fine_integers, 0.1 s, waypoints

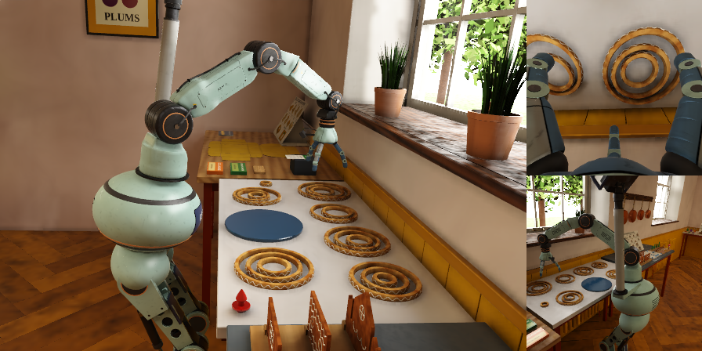R 540 280 942, -2 -1 -100, 54 84 -2, 142, tips 0 -90 142, 78 44 142, -78 45 142. Base. Camera 134 -1335 1359, 10 96 -28, 99 -9 5
53991,28023,94212,-8759,-30031,212,14210,0,-8956,14235,7753,4449,14248,-7779,4474,14247,0,0,0

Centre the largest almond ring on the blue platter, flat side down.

56504,32233,91911,-9819,-29760,35,14210,0,-8970,14186,7781,4472,14231,-7776,4515,14176,51,47,0
